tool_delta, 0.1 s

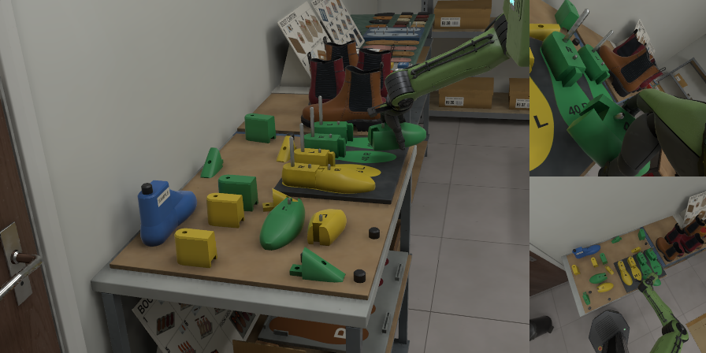R 305 645 1650, 23 96 18, -16 -15 98, 77, tips 15 2 125, 24 91 126, 6 96 125, -10 43 55. Base. Camera 746, -3 41 91, 100 7 0

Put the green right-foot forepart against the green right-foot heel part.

R507514509506497517485t502549491i498476499m500472496r500500500 B500500500
